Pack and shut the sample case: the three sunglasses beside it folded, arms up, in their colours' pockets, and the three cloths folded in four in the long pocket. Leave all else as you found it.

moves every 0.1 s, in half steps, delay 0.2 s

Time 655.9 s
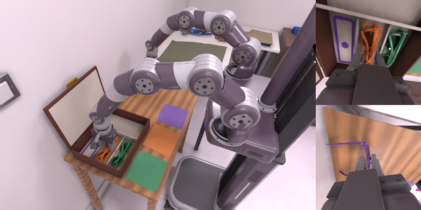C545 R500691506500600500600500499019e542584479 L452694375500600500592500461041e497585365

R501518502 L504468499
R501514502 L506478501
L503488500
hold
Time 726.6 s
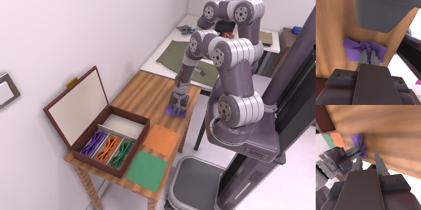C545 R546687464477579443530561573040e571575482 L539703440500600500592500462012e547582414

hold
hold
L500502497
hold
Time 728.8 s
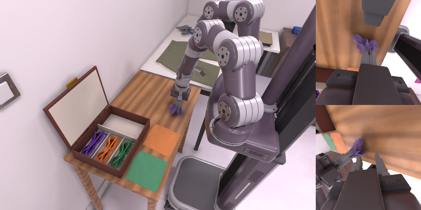C545 R546687464477579443530561573040e571575482 L539691440500600500592500462003e548571411

L500482497
hold
L502496499
hold
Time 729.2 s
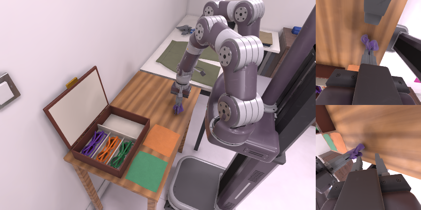C545 R546687464477579443530561573040e571575482 L539686440500600500592500462003e548567409

hold
hold
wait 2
L495486494
L489472488
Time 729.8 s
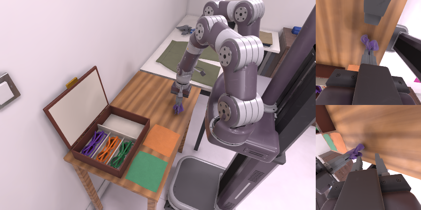C545 R546687464477579443530561573040e571575482 L539686440500600500592500462003e549567409

L481456482
L472448476
L463450470500502500500
L455458466
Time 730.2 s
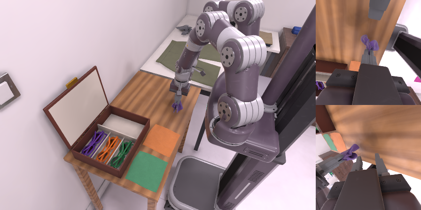C545 R546687464477579443530561573040e571575482 L536680437500600500592500462003e548563406

L446472465500500503500
L441482464501500504500
L438490464501500504500
L436490465502500506500
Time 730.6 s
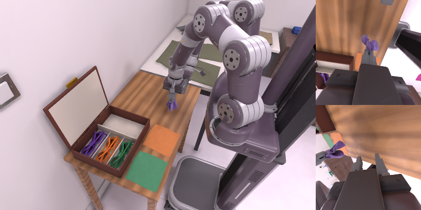C545 R546687464477579443530561573040e571575482 L526672431499600501592501461003e543556399

L436492468
L436494468499500506500
L434494469499500506500
L433494470502500506500
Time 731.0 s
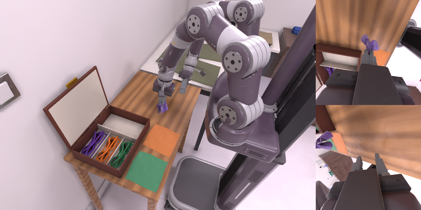C545 R546687464477579443530561573040e571575482 L513670425497600502592504461003e537554393

L432496473502500506500
L432496476
L432496479501498504500
L430498480502498506500
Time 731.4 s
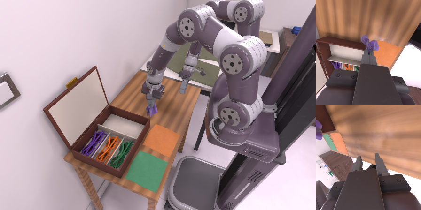C545 R546687464477579443530561573040e571575482 L499670419494600503592507461003e531555389

L430498483503500508500
L429500486503500508500
L428500491502500509500
L428502494502500509500
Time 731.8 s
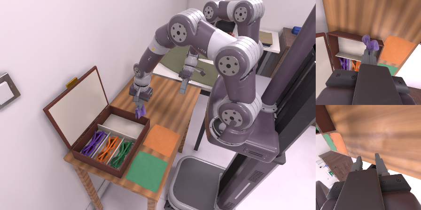C545 R546687464477579443530561573040e571575482 L484669415491599505592510461003e524557386

L429504496503500508500
L428504497504500509500
L427508500504500509500
L430512503503500510500
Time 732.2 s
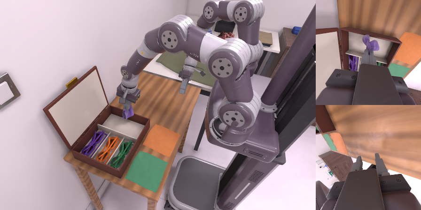C545 R546687464477579443530561573040e571575482 L469670414486599506591515461003e517561385

L432518506504500512500
L439526508506500515500
L454544509508500517500
L473556508508500517500
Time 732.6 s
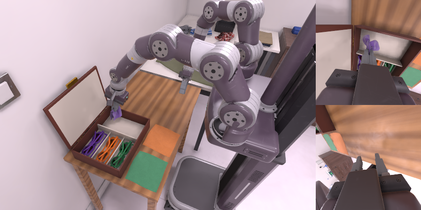C545 R546687464477579443530561573040e571575482 L455673415480598508590522462003e510568384

L488552504506500515500
L495538504506500511500
L501520502
hold
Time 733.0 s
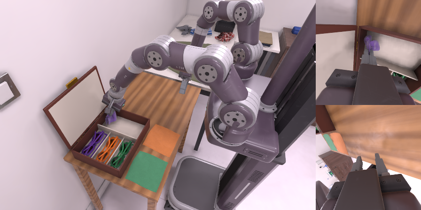C545 R546687464477579443530561573040e571575482 L449684416470595512587533463003e507577385

L502500499
hold
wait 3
L502502499502500503500
L500508497502498506500
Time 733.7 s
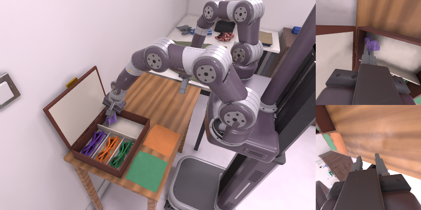C545 R546687464477579443530561573040e571575482 L449686417469594513587534463003e507579386

L502514496503498508500
L502516496506500511500
L502516496505500514500
L505516496504500512500
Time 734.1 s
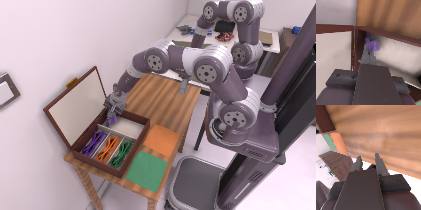C545 R546687464477579443530561573040e571575482 L449688416465593515586538464003e507580386

L508516497506500511500
L508518497507500512500
L508518497507500512500
L511516494505500514500
